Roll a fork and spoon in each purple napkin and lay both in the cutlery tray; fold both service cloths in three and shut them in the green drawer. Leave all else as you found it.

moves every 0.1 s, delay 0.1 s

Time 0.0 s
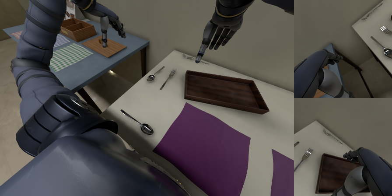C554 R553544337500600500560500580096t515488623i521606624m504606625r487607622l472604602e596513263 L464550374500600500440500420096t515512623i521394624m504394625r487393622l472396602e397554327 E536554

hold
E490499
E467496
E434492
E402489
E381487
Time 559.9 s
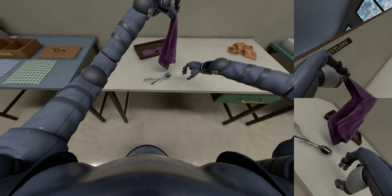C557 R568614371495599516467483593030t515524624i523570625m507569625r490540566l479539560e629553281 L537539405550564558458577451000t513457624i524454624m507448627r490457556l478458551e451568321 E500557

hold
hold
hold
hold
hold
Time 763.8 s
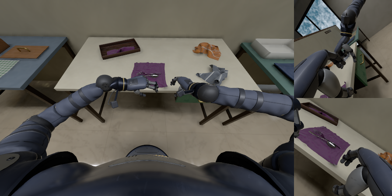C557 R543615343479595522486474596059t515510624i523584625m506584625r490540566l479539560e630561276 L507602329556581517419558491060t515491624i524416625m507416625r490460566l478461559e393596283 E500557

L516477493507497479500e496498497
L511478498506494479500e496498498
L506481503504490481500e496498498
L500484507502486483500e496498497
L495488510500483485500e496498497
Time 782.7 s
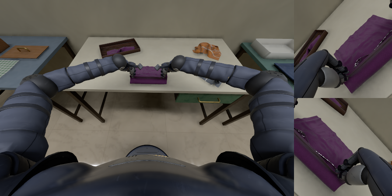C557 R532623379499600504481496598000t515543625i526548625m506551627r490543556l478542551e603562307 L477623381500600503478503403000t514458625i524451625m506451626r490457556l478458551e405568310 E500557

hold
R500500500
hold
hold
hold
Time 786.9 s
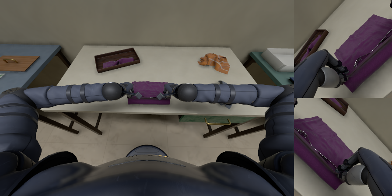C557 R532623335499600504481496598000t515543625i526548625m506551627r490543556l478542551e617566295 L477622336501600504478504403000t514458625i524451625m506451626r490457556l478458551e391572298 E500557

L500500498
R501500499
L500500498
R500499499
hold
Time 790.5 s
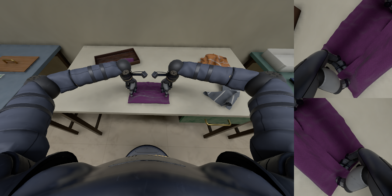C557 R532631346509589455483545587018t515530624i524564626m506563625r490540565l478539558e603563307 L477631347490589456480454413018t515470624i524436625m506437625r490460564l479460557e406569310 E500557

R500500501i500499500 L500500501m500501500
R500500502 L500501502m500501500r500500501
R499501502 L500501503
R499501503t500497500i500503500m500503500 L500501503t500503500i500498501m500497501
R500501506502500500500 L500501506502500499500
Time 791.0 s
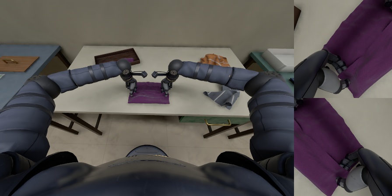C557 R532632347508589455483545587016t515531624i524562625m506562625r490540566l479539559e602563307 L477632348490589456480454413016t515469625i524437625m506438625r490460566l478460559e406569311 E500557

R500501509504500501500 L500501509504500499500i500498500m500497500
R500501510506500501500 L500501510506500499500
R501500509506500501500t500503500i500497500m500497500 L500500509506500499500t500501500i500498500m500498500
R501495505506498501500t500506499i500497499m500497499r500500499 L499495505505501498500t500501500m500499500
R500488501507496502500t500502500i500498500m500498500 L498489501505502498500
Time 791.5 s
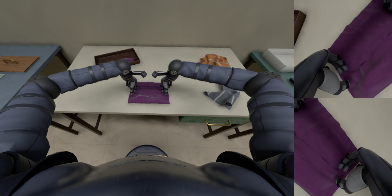C557 R533632352508592462482539591021t515529624i524565625m506565625r490540566l479539559e602564307 L478632353491592462479461410023t515472625i524434625m506434625r490460566l478460559e406570310 E500557

R500480499507494502500t500505499i500497499m500497499 L497482499506502499500
R500475498507494502500t501514495i499493498m500493497r500500497l500500498 L495477498505502499500
R500476499507494502500t500501500i500499500m500499500r500500501l500499500 L494476498505502499500
R500481499507494502500t501505499i500498500m500498500r500500499l500500499 L492478498505502499500
R498487499506490503500t499495503i501500502m500499502r500500502l500500501 L487482498505503498500e482489490
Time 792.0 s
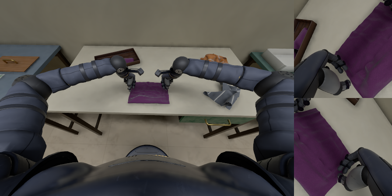C557 R532622352507597476472525592003t516540621i523558624m506558623r490540565l479539558e608560304 L475623353492596472475471408024t515473625i524433626m506434625r490460566l478460559e400566308 E500557

R496492499504485503500t500498502i500498501m500497501r500500501 L481486498505504498500
R493496498503483503500t499499502i500497501 L473488497506505497500
R490497498502482503500t501508498i499495499m500496499r500500499l501500500e502497499 L465489496506505497500
R487497498502482503500t500502500i500498500m500499500r501500500e498497502 L458490495506505498500
R484497498503482503500r500500501 L453490495506505497500
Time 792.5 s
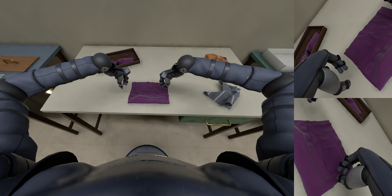C557 R529618352507599486446516583002t515538624i523556626m506556625r490540566l479539559e611558302 L463614352495599484467483407024t515473625i524433626m506434625r490460566l478460559e386561298 E500557

R482499497503482503500r500500501 L450491495505505497500
R481499497503483503500 L449493495505505498500
R480499497503483503500 L451493495506505497500
R479498497502482503500 L453493495506504497500
R478498498502482504500 L458494496506504498500
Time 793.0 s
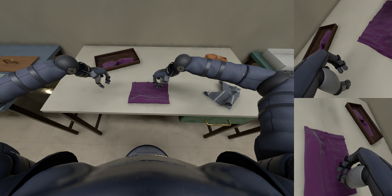C557 R519617351505600494421508560002t515538624i524555626m506556625r490540566l479539559e608560304 L436610350499600495457495410024t515473625i524433626m506434625r490460566l478460559e370556274 E500557

R478499498503482504500 L464496497506505498500
R479500498503482503500 L473498497506505497500
R479500498503482503500 L482498498505504497500
R479500498502484502500e483502510 L491499499503503499500
R478501498500485501500 L497500500
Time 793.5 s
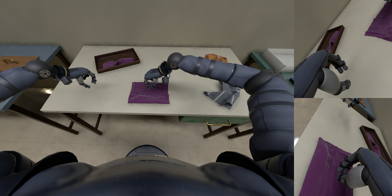C557 R507616350500600500404500529002t515538624i524555626m506556625r490540566l479539559e601563309 L418608349504600507450508414024t515473625i524433626m506434625r490460566l478460559e364552257 E500557

R476501498500485500500
R475502498500486500500
R475503498500486500500
R475504498500485500500
R473504498500485500500
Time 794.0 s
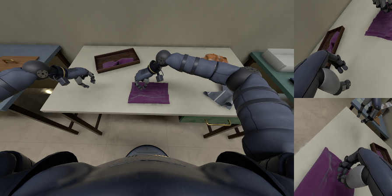C557 R494617349500600500400500501002t515538624i524555626m506556625r490540566l479539559e587565315 L418607349504600507449508415024t515473625i524433626m506434625r490460566l478460559e364552257 E500557

R472504498500486500500
R472505498500486500500e466502507
R473505498500486500500
R483503499501491500500
hold
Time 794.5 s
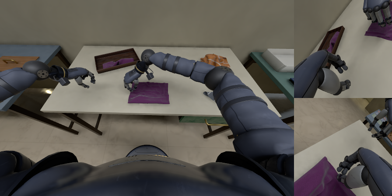C557 R478620348500600500404500473002t515538624i524555626m506556625r490540566l479539559e569567319 L418608349504600507449508415024t515473625i524433626m506434625r490460566l478460559e364552257 E500557

R501499501
R501499500
hold
hold
R501510500
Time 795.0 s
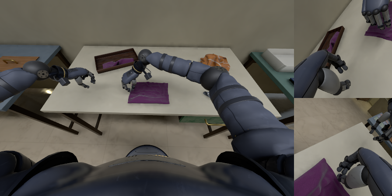C557 R477620348500600500404500471002t515538624i524555626m506556625r490540566l479539559e567568319 L418608349504600507449508415024t515473625i524433626m506434625r490460566l478460559e364552257 E500557

R502520500
R502523500
R502522500
R502522500
R502521501500501500500
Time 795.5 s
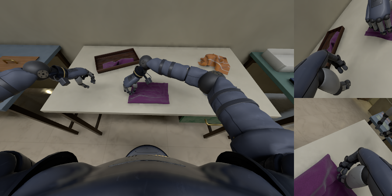C557 R477629348500600500404500471002t515538624i524555626m506556625r490540566l479539559e566573318 L418608349504600507449508415024t515473625i524433626m506434625r490460566l478460559e364552257 E500557

R504513509500506500500e501503499
R506504518500513500500e505497501
R510503523500516500500t500499500i500501500e508498500
R512503523500516500500i500502500e510498499
R514503523500516500500
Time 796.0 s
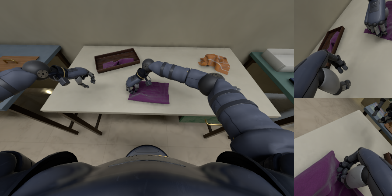C557 R480634355500600500401500486001t515539624i523554625m506556625r490540566l479539559e568574318 L418607349504600507449509415024t515473625i524433626m506434625r490460566l478460559e364552257 E500557

R515503521500516500500t499498501
R516503520500516499500
R517503519500516499500m500501501
R518503519500516500500t499497501i501501501
R520503518500516500500
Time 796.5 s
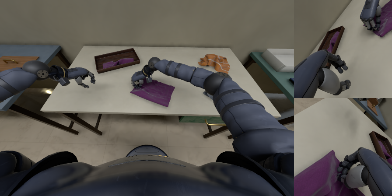C557 R487634366500600500401500516001t516539624i523556625m506556625r490540566l479539559e573573317 L418608349504600507449509415024t515473625i524433626m506434625r490460566l478460559e364552257 E500557

R521503515500516499500
R522503514500516499500e515493498
R522504513500516500500i500501500e515493498
R523504512500516500500t499498500
R524503513500516499500
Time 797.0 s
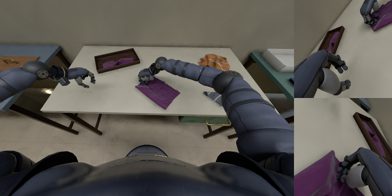C557 R498634374499600500411499545003t515538625i524556626m506556626r490540566l479539559e581570316 L418608349504600507449509415024t515473625i524433626m506434625r490460566l478460559e364552257 E500557

R523503515500516499500t498497500
R522504516500516499500
R523503516500516500500
R525503516500516500500
R525503515500516499500t500499500
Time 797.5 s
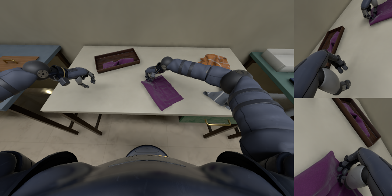C557 R510634382499600500428499569004t514537624i524556625m506556625r490540566l479539559e587568315 L418608349504600507449509415024t515473625i524433626m506434625r490460566l478460559e364552257 E500557

R526503513500516499500
R526503511499516500500m500501500e509497497
R527503509499516500500e509498497
R528503508500516499500i499500500e510498496
R528503506500516499500
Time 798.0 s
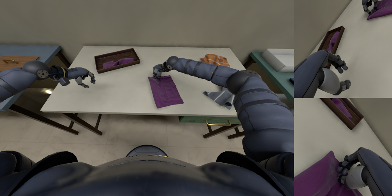C557 R523634388499600500451500587004t515537624i524556625m506556625r490540566l479539559e591567313 L418608349504600507449509415024t515473625i524433626m506434625r490460566l478460559e364552257 E500557

R529503505500516499500t500500501
R529503503500516500500
R529503501500517500500t501505498i500498499m500498499r500500499
R528503498499517500500t501508497i500496498m500495498r500500497l500500497
R527503497499515500500t500504498i500497499m500497499
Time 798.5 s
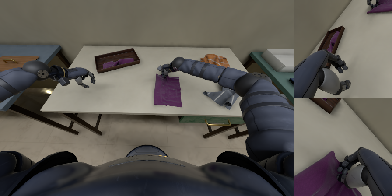C557 R538634390499600501480499598001t515539624i523555625m506556625r490540566l479539559e598567310 L418608349504600507449509415024t515473625i524433626m506434625r490460566l478460559e364552257 E500557

R517502498500509499500t500502500m500498500r500500497
Rt500502499i500499500r500500497l501500498
Rr500500497l501501498
Rt499501500r500500497l500501498
R503502499500501500500t499499501i500501501m500501501r500501498
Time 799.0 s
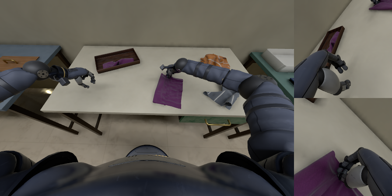C557 R545635389500600501494499600000t516543622i523552624m506552624r490540561l479539555e601568308 L418608349504600507449509415024t515473625i524433626m506434625r490460566l478460559e364552257 E500557

R511502495500507500500e506498497
R520502491499513500500t500498500r499501501l500500501e510498494
R523503489499516500500t500499500l500500502e512501491
R523503487500516500500r500500502e512501491
R522503485500516500500t500499501r500500502l501499502
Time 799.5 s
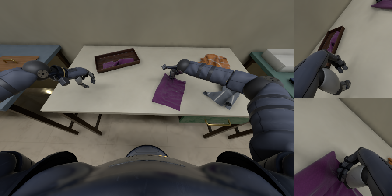C557 R551635386500600501510500600000t515541623i523553625m506553625r490541561l478540555e604567305 L418608349504600507449509415024t515473625i524433626m506434625r490460566l478460559e364552257 E500557

R520503483499516500500r500500502
R517503481499516500500r500500502l500500502
R516503479499516500500
R514503478499516500500l500500501
R513503477499516499500r500500501
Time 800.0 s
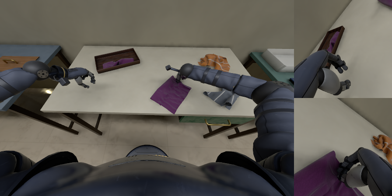C557 R561635377499600501538499592000t516541624i523553625m506553625r490541564l478540558e610568300 L418608349504600507449509415024t515473625i524433626m506434625r490460566l478460559e364552257 E500557

R510503476499516499500
R509503476499516500500e504501496
R508503476499516500500
R506503475499516500500
R504503474499517500500
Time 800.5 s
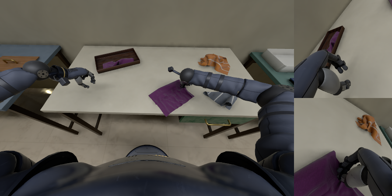C557 R566634365500600501564500577000t516541624i523553625m506553625r490541565l479539558e613569297 L418608349504600507449508415024t515473625i524433626m506434625r490460566l478460559e364552257 E500557

R503503474499517500500
R501503474499516500500
R499503474499516500500
R497503474499516500500e495506502
R496502476499514500500 L502500500t500504500i500497500m500497500
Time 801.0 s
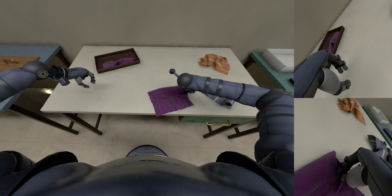C557 R567634351500600501584500554000t516541624i523553625m506553625r490541565l479539558e613572295 L418608349504600507449509415024t515473625i524433626m506434625r490460566l478460559e364552257 E500557

R497496483t499497500i500502500m500502500l500500501 L512500500501499499500t500512500i500488500m500488500
R498489491499500500500t499495500i501504500m500505500r500499501 L523501500502498499500t500515500i500486500m500485500
R499482497500496500500t500495500i500505500m500506500 L529501499502497500500i500489500
R500480499500493500500i500504501r500500501 L532501499502496499500
R500479500500492500500 L532502499502496499500e505505517
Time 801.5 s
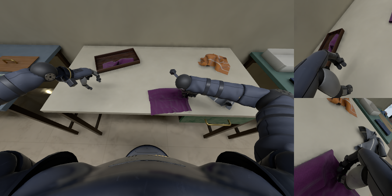C557 R565630343500600500589500546005t515537624i524557625m506557625r490540565l478539559e614572295 L426608349505599510451511413052t515487625i524420626m506419626r490460566l478460559e365553260 E500557

R499480501500491500500t500495500i500505500m500504500 L532502499502497499500e506504519
R500485501501489499500t500487500i500513499m500512500 L530501499502497499500
R502490501502486499500t500480501i500517500m500520501 L529501499502497499500
R503494500503484499500t500482500i500518500m500518500 L528501499502497499500
R504495500504483499500m500511500e514489486 L526501499
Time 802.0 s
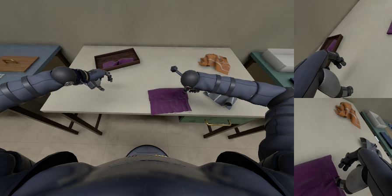C557 R565621344501600502578498563032t515523624i523570625m506571625r490540566l478539559e618566292 L443609348506599514457515411055t515488625i524418626m506418625r490460566l478460559e368557269 E500557

R504496501504482498500 L526502499501498500500
R503497501504482498500t500498500 L526502499502497499500
R503497500504482499500 L526502500502497499500
R504496500504482499500 L526501500502497500500
R504496501504482499500 L527501499502497500500
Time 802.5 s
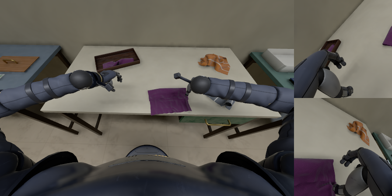C557 R567619344502600510552491585055t515512624i523582625m506582625r490540566l478539559e626562283 L458610348507598517462518409055t515488625i524418626m506418625r490460566l478460559e374563280 E500557

R504497501504483499500 L527501499501498499500
R504497501504483499500 L526501499501498499500
R503496501504482499500 L526502499502497499500
R503496501504482499500 L526502499502497499500e522510521
R504496501504482499500 L526501499502497500500
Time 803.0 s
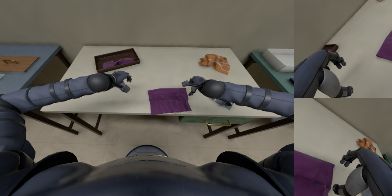C557 R569617345500598517520483597055t515512624i523582625m506582625r490540566l478539559e633558271 L473610348507598520467522408055t515488625i524418626m506418625r490460566l478460559e384570291 E500557

R505496501504482499500 L526501500502498500500
R504496501504483499500 L527502499501498499500
R503496501504483499500 L526502499501497499500
R503496501503483499500 L524501500502497499500
R503498501502490500500 L515500500
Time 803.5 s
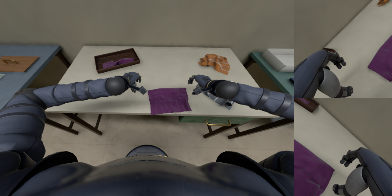C557 R571614346496597524485476596055t515512624i523582625m506582625r490540566l478539559e637554260 L488611348507597524472525407055t515488625i524418626m506418625r490460566l478460559e397576301 E500557

R501499500501497500500
hold
hold
hold
hold
